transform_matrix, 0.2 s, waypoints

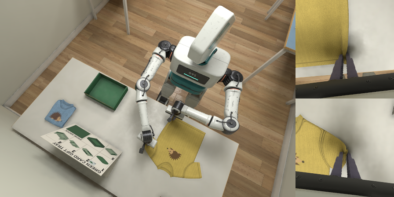R 618 -65 14, 4 5 -100, -7 -100 -5, 13. L 360 22 14, 0 5 -100, 0 -100 -5, 11. Base. Camera 732 -34 1196, -33 -15 -93, -47 88 3
right matrix: 0.997 -0.071 0.039 0.618 -0.073 -0.996 0.049 -0.065 0.035 -0.052 -0.998 0.014; gripper: 0.013
left matrix: 1.000 -0.003 0.002 0.360 -0.003 -0.999 0.048 0.022 0.002 -0.048 -0.999 0.014; gripper: 0.011
base: 0.000 0.000 0.000

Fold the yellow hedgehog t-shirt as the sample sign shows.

right matrix: 0.997 -0.071 0.036 0.618 -0.072 -0.996 0.046 -0.065 0.033 -0.048 -0.998 0.012
left matrix: 1.000 -0.002 -0.002 0.360 -0.002 -0.999 0.044 0.022 -0.002 -0.044 -0.999 0.012; gripper: 0.010
